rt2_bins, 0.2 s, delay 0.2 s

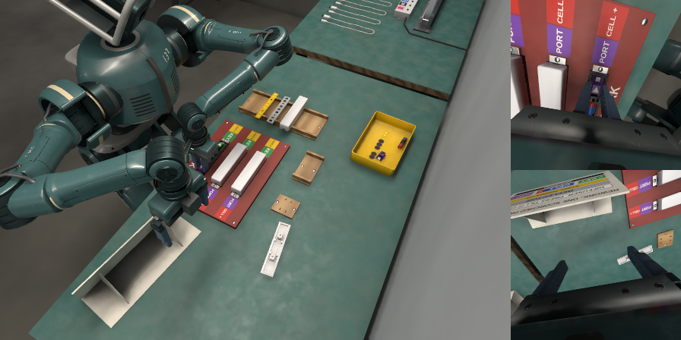R 460 -269 994, 0 0 -100, 0 100 0, 110. L 272 -28 795, 0 0 -100, -100 -8 0, 18. Base. Camera 810 -506 1682, -35 50 -79, 83 56 -1

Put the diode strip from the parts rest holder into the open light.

0 128 128 128 128 128 128 0 128 128 130 128 128 128 181 128 128 128
